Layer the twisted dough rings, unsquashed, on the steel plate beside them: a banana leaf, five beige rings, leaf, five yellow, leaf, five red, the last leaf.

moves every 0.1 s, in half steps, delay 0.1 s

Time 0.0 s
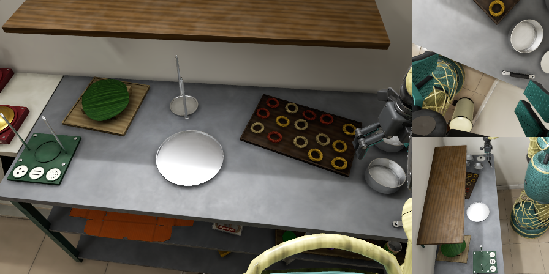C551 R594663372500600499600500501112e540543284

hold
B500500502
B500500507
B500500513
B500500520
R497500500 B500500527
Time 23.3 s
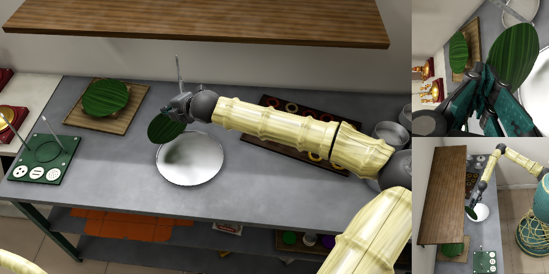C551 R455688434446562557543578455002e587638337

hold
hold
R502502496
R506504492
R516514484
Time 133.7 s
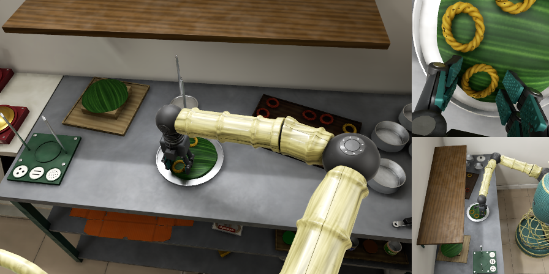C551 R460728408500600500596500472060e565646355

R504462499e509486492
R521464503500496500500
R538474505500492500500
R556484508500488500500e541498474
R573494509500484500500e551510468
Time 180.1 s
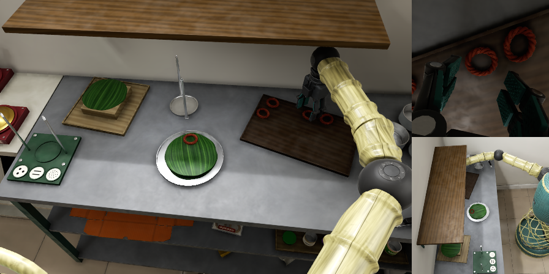C551 R579723463500600500549500413065e584655343

hold
hold
R497498500
R497496500
hold
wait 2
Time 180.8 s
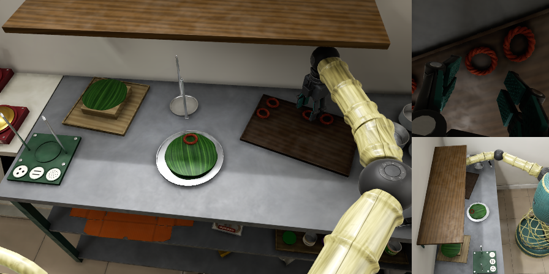C551 R579723463500600500549500413065e584654343

R498502501
R497506503
R497518503
R497528500
R499532498e501520502
R500528500e500518503
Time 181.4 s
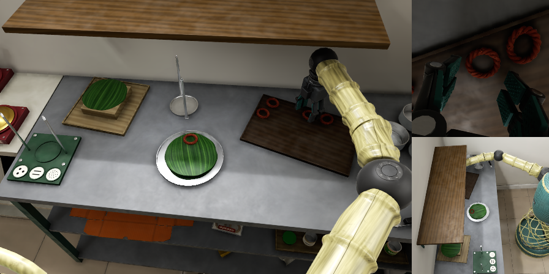C551 R578727463500600500549500413065e584656344

R500520500e500510500
R500510500e500504500
Re502506499
hold
hold
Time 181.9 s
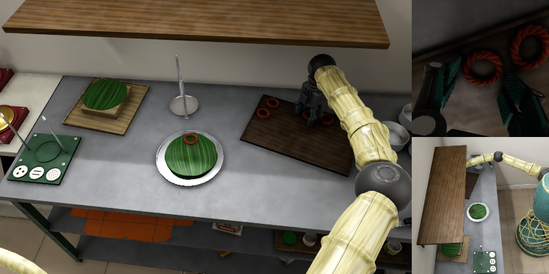C551 R579731463500600500549500413065e584659344

R497498500499500498485
R497498500
hold
hold
hold
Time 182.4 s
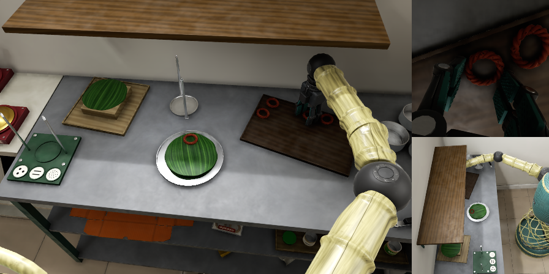C551 R578731464500600499549499413052e583659344

hold
hold
hold
R499488498
R499472498
R497456500
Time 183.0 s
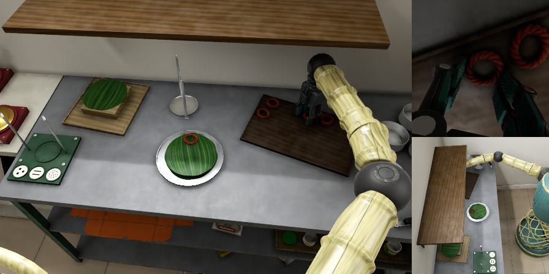C551 R579731463500600499549499413051e584659344

R490450498
R475456492
R460466487e509484489
R442480481e512490487
R425492477e511490488
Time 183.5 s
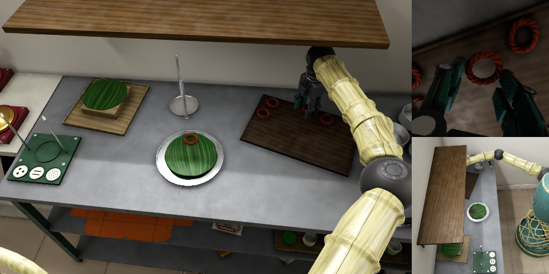C551 R574720462500600500549499413050e585653343

R410498471e509490489
R399500467e506492492
R395498465e502490496
R394498467e496488501
R391500466e491490505
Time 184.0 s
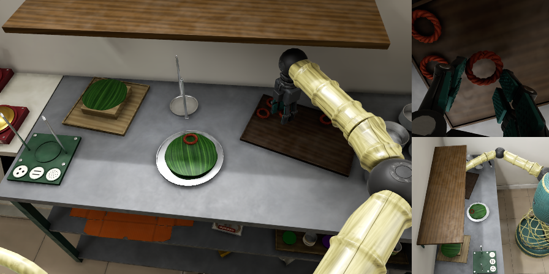C551 R550719454501600500549499413050e587650340

R391500466e486496512
R392500465e485498513
R395500465e480494517
R394500467e477490516
R394498467e473492520
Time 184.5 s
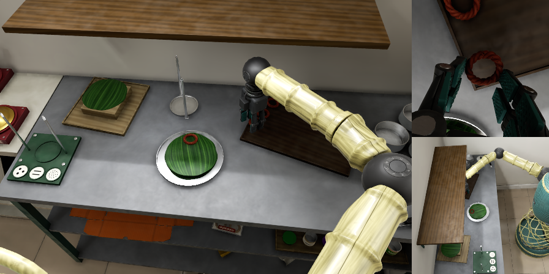C551 R521719445501600500549499413050e583648343

R392498465e470496523
R392500465e467492523
R394500467e461494528
R394500467e458494528
R394500467e455490527
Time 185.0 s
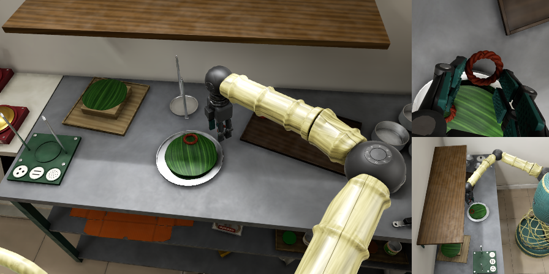C551 R493719436501600500549499413050e574646350

R394500464e455496527
R395498465e449496530
R401502469e448496528
R412500472e452496524
R427500475e457494520
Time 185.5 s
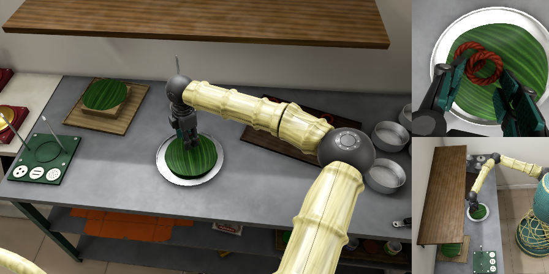C551 R465719427501600500549499413050e561644358

R445500481e466496516
R460500487e479502510
R479500494
hold
hold
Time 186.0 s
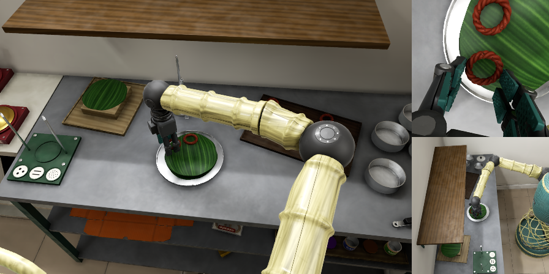C551 R451719423501600499549499413050e553643362

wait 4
R500500500
hold
hold
R500504500
R502512499
R500524500
R500532500
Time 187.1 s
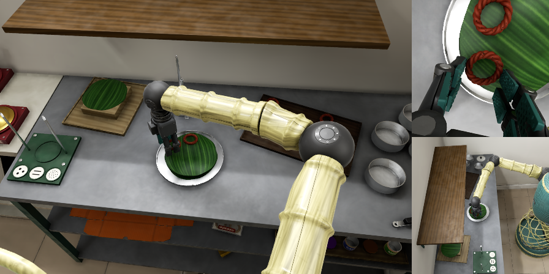C551 R451721423500600499549499413050e553644362

R500526500
R500514500501500502512
R500506500
Re503510500
hold
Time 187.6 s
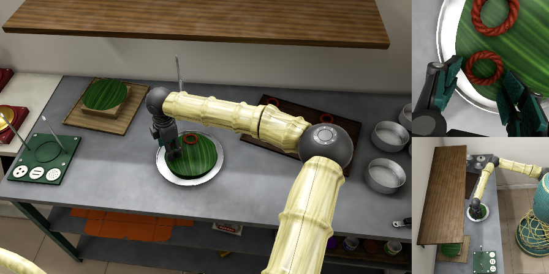C551 R451726423500600500549500413063e553646362

hold
hold
R499488498
R500476500
R501464502
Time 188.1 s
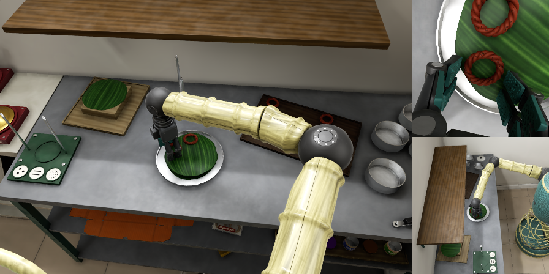C551 R451725423500600500549500413063e553646362

R505460503e502480496
R520464512499496498500e512490493
R539476522499492498500
R558488535500490500500
R570494543500488500500e534508484
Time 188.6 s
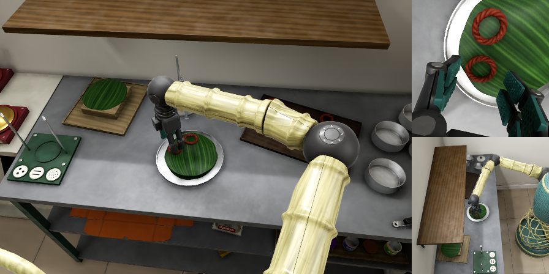C551 R456717425500600500551499414063e555642360

R582498551500484500500e532512486
R593502558500482500500e536512483
R597500559502482499500e533510483
R599498558502484499500e530512486
R597498559502482499500e524510488
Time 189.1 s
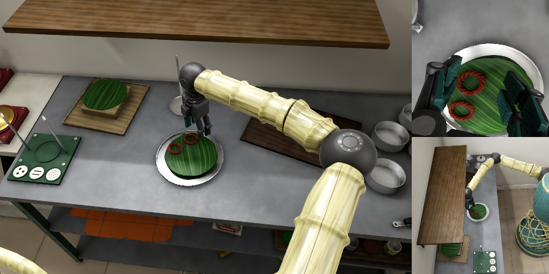C551 R479716439500600499563500423063e564645356

R596500561502482499500e519508489
R596500558502482499500e513512494
R596498558502482499500e509514498
R597498559502482499500e504512499
R596500561502484499500e497508503
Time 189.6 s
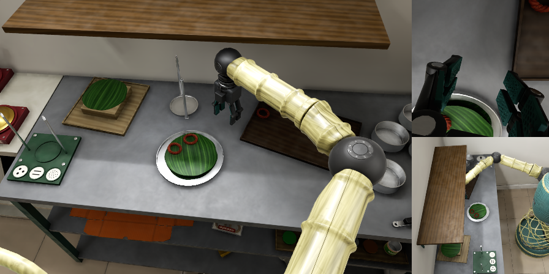C551 R505716455500600500575500434063e569648354

R596500561502484499500e491512508
R596500561502482499500e485514510
R594508559502482499500e479518512
R592518556502482499500e470520520
R579526551502484499500e464522522
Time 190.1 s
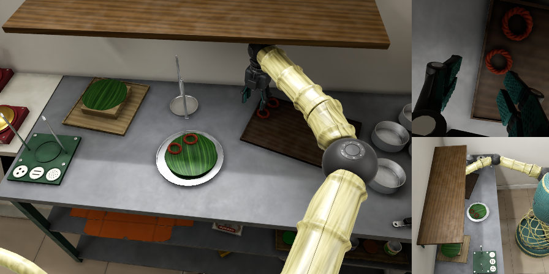C551 R532717471499600499585500448063e566652356

R566528544503488497500e464530522
R548522533503492497500
R535512523502494499500
R517502511
hold
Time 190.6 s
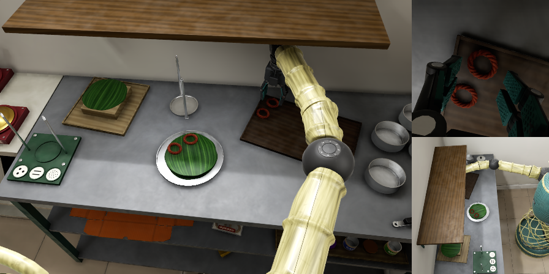C551 R549723482499600500590501457063e556659362

R497500500
hold
R498500501
R498502501
R498506501500498497500
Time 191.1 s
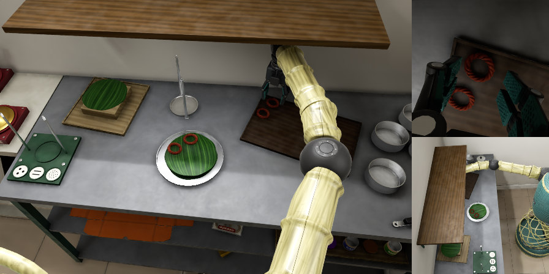C551 R549723482499600500590500457063e556659362

R501516502
R500526500
R500532500
R500530500
R498518501
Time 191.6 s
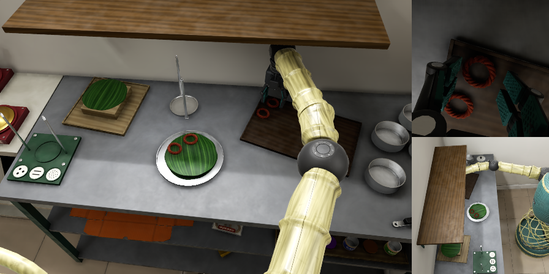C551 R549729482501600500591499458063e555661362

R497510500
hold
hold
hold
R499498498500500500487
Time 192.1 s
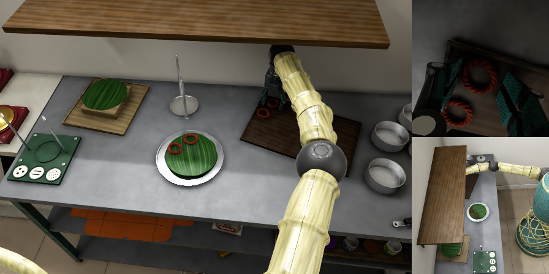C551 R549732483501600500591499458063e555663363

hold
hold
R500500500
hold
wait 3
R500488500
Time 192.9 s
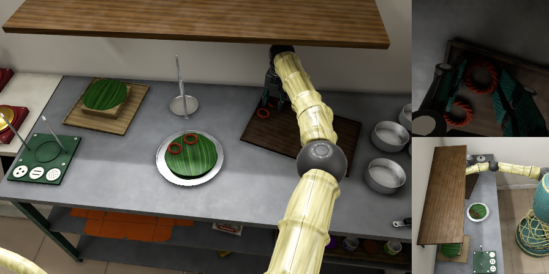C551 R549731482501600500591500458050e555662363

R499474498
R497458497
R493450495
R484454487e521478488
R472466476e533482483
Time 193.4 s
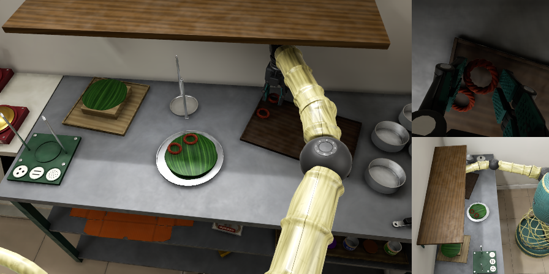C551 R548723482501600500591499458050e556658362

R458480465e543484474
R446490454
R430498441498498501500
R422500435
R418500430e538490476
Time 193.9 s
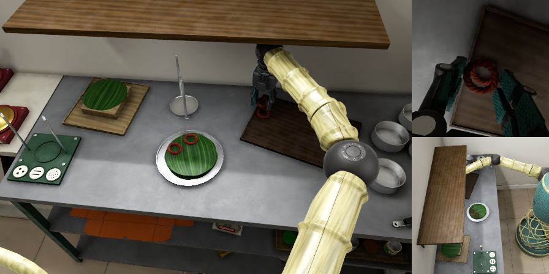C551 R534719470501600500591499459050e567653355

R417500429498498501500e532494479
R415500430e524494482
R415500430e517494489
R415500430498498501500
R417500429
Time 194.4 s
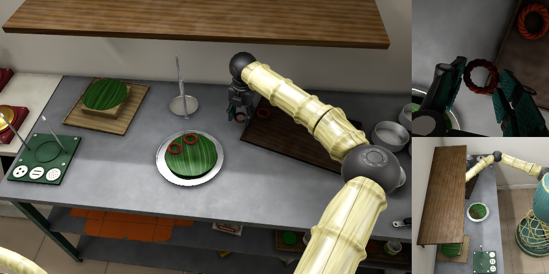C551 R512719451501600501592499460050e575650350

R417500429e503490495
R415500430e498500501
R415502430498498501500
R416500432
R415502430498498501500e486496509
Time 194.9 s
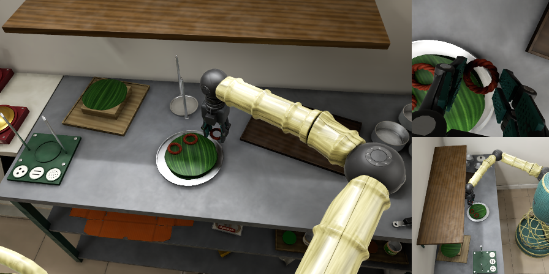C551 R490719432501600501592499461050e576647349

R415500430e483500511
R418502430e478494514
R422500435498498501500e472488516
R431498443e478496514
R442500452
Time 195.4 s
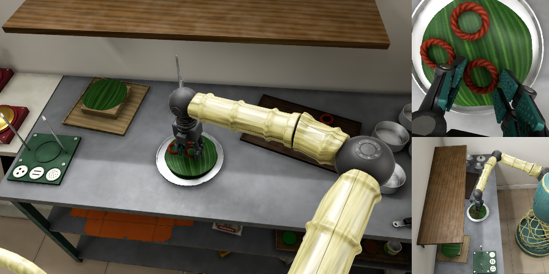C551 R468719414501600501593500462050e571645352

R456502464
R470500473
R483498486
hold
hold
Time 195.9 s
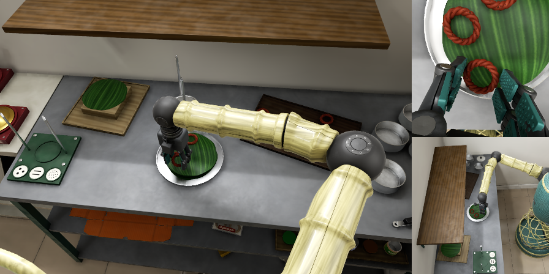C551 R460719407500600500593500462050e567644354

hold
R500506500
R498512501
R498524501e498518504
R500530500e497522505
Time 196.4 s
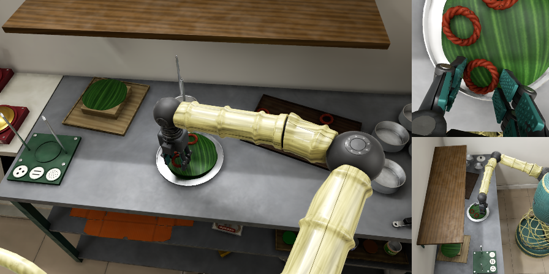C551 R460721407500600500593500462050e567644355

R500526500e500516503
R500514500500498500512
hold
R500502500
hold
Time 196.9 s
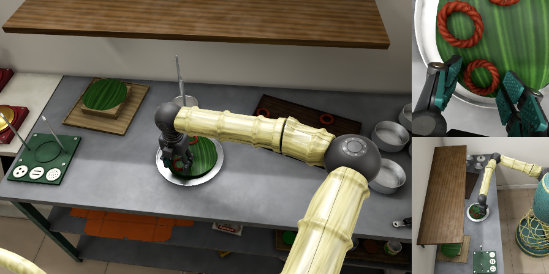C551 R460726407500600500593500463062e566648355

hold
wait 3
R499490498
R500478500
R503466500
R507460502e503482495
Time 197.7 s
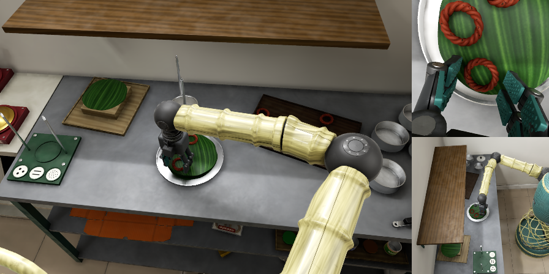C551 R460723407500600500593500463062e566646355

R519464507e512486490
R537474516500502500500e526496484
R559486524e538502476
R576494528e542502472
R588500533e548506467
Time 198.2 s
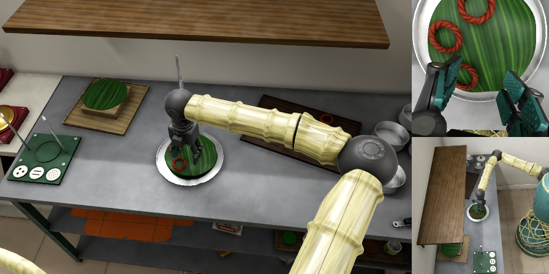C551 R470716411500600500593500462062e572644351

R597498538e547504466
R602500540500502500500e548510464
R603498542e544508465
R603500542e540506467
R604500540e535508470
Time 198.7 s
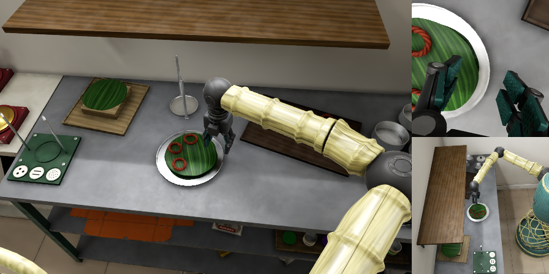C551 R497716421500600500592500462062e584646342

R604498540502502499500e534504469
R604498540e528504474
R602500540e523506478
R603498542e522508479
R603500539500502497500e519510482
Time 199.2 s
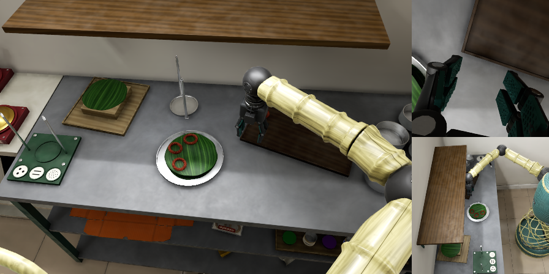C551 R525716432499600500592500461062e593647334

R603500539e514506486
R602500540e511506488
R603498542e505504496
R603498542502502499500e503506497
R603496542502502499506e498508504
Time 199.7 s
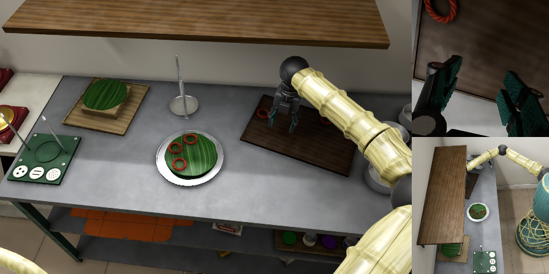C551 R554716443500600499592500460062e596649331

R602498540e495510507
R600502541e489508512
R597508541502502499500e484510519
R596516540e481518521
R585524533
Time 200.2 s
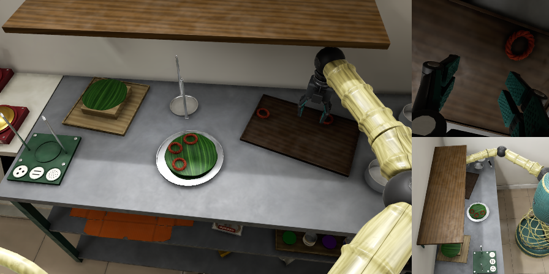C551 R581717454499600499591500459068e594652334

R570528530
R551522523
R534510516
R518502509
hold
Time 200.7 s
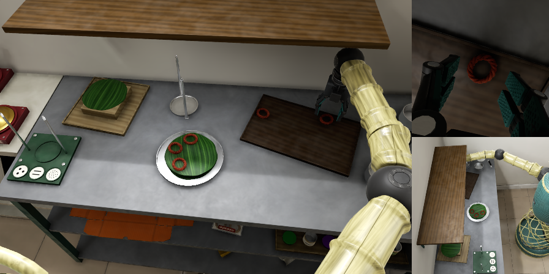C551 R597723460500600500591500458068e588656340

hold
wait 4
R497498500
hold
R497498500
hold
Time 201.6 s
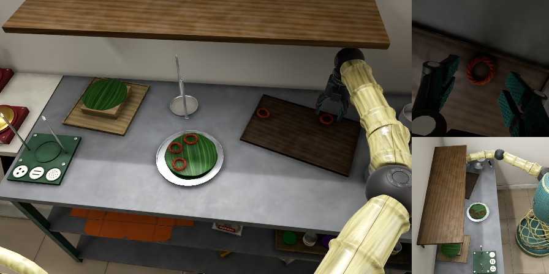C551 R597723460500600500591500458068e588656340

hold
R498502501500502500500
R498506501
R498516501
R500526500
R500530500e500520503
R497528500e500518503
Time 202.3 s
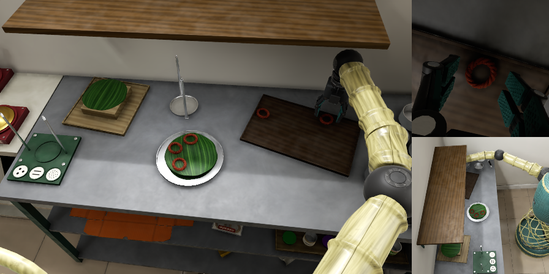C551 R597726461500600500591500458068e587658341

R497520500e500510500
R499510498e502506499
hold
hold
R498498501500500500478
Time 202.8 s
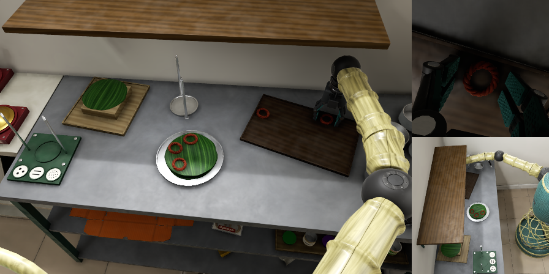C551 R597731460500600500591500458068e588661341

hold
hold
hold
hold
hold
hold
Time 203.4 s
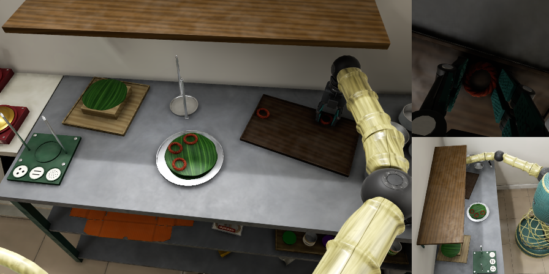C551 R597731461500600500591500458047e587661341

hold
R499486498
R499472498
R497458497
R492452496
R479454491500502500500
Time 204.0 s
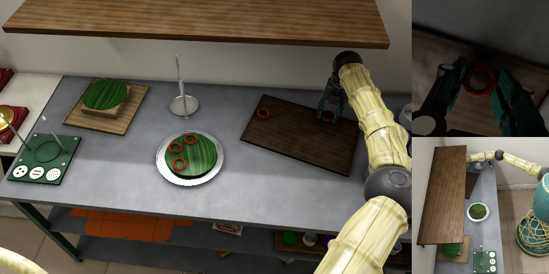C551 R597725460500600500591500458046e588658341

R463464484500504500500e519486482
R447480477500508500500
R433492470500508500500
R417498463498510501500
R407498458498512501500e522492476
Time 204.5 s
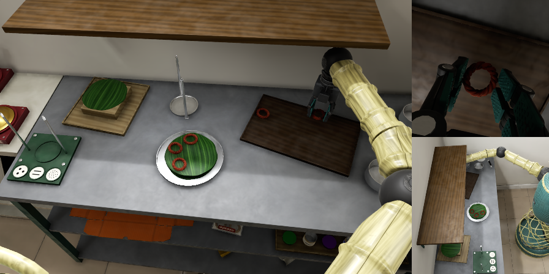C551 R584719455501600501588500453046e593653335

R399498457498512501500e517496480
R399500457498512501500e513494484
R397500456498512501500e508494491
R397500456498514501500e503490495
R397500456498514501500e500492497
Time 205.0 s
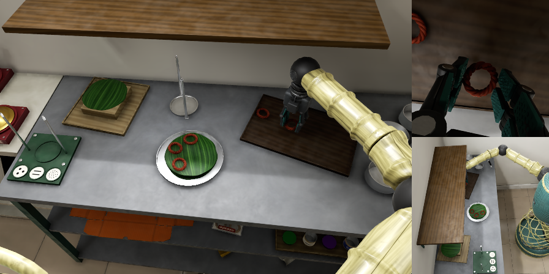C551 R557719443501600500582499443046e597651330

R397500456500512503500e498496501
R397498456500512503500e495494504
R399498454498512501500e489494512
R397500456498512501500e486494514
R397502456498512501500e483492517
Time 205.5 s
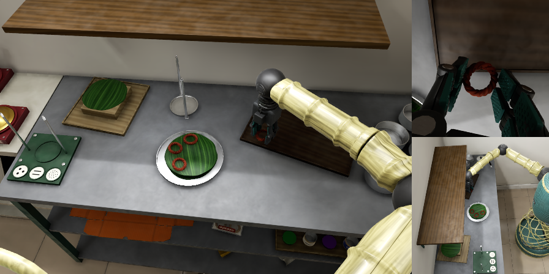C551 R530719431501600500575500433046e596649331

R397500456498514501500e478492521
R397500456498514501500e475490523
R399500457498512501500e472492526
R399500457498512501500e469492529
R401500457498512501500e468494530
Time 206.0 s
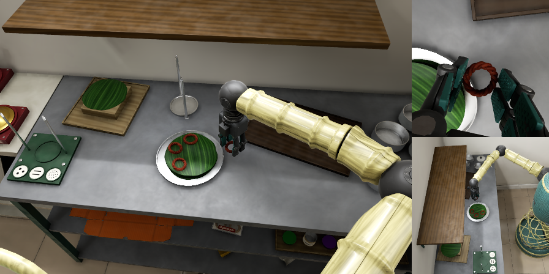C551 R503719419501600500566499425046e590646337

R406498459500512500500e465490530
R417500463500510500500e464490528
R430500470498508501500e468494524
R447498477500506503500e480500517
R463500484501504502500
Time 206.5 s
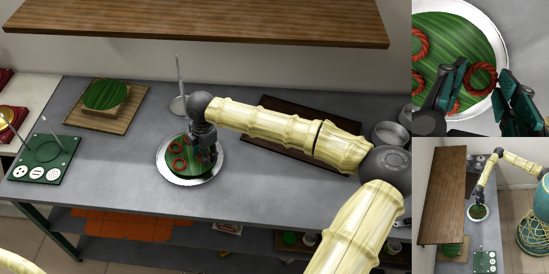C551 R481719410501600500558499419046e581644344

R481500490500502500500
hold
hold
hold
hold
